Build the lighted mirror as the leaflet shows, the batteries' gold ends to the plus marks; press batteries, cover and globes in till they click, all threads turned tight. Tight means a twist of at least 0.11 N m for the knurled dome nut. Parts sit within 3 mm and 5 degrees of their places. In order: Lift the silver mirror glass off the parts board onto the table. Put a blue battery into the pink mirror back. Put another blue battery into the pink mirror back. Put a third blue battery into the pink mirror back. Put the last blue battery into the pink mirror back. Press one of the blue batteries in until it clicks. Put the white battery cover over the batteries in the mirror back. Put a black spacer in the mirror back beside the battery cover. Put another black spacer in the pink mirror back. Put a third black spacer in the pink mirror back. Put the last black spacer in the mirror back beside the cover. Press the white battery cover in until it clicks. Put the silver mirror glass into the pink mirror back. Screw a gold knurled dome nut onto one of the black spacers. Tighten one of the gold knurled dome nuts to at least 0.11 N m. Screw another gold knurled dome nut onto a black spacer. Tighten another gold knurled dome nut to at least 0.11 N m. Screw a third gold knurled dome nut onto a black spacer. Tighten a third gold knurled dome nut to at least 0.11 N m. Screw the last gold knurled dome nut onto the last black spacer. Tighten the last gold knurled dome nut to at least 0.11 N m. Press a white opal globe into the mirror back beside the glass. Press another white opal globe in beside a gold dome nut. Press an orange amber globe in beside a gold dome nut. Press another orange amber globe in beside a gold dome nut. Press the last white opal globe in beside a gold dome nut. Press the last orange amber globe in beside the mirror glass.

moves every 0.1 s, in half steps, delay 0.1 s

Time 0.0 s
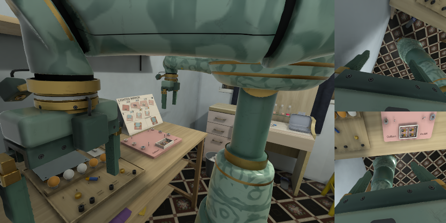C516 R503545446499600500546500589110e570488419 L468544295500600500545500589110e539482278

hold
R516502498496500493500e503500503
R540504495492500483500e504500507
R568506493486500472500e506502501
R596508491480500464500e511502495
R612510488478500458500e513504493
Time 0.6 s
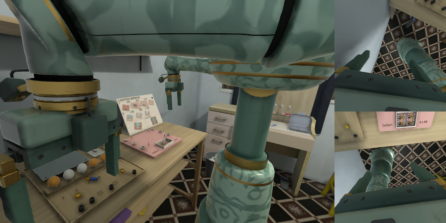C516 R513546445514599493546500589110e571488419 L468544295500600500545500589110e539482278

R616508489478500456500e516502497
R602506490479500460500e510502498
R578504493482500467500e501500496
R546502496489500478500e495500495
R518500498e495498497
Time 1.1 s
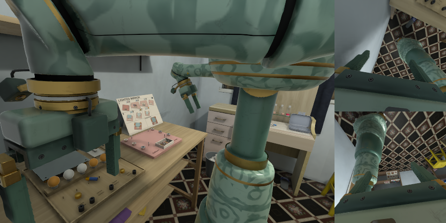C516 R539548442545586476546501589110e575488418 L468544295500600500545500589110e539482278

hold
hold
R498498500 L503500503
R490494500503500503500 L508500519
R476486501504502507495e497500505 L513502540500502500492
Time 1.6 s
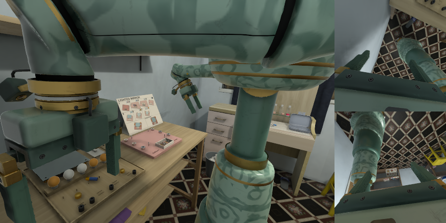C516 R539548442547585475546500589110e574488418 L468544296500600500545500589110e539482278

R461478500505504511500e493500508 L521504567500504500500
R449472503507504515496e487498505 L530504590500504500488
R439468501508506519500e485496505 L535506605500504500500
R428462499509508521495e479496507 L537506613500504500492
R420456501511508522500e475494508 L533502620500504500500
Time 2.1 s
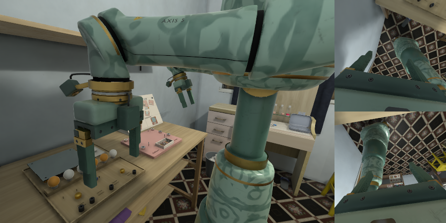C516 R526541442534592479550501587096e572488419 L475546317500600500548500588088e542485287

R418454502511508524495 L527496623500506500492
R416454502511508524500 L513486624500506500500
R419456504511508522495 L500476619502506500497
R416454502511508524500 L483464616502506498500e456508577
R418454502510508525495 L467456610500504498497e430504565
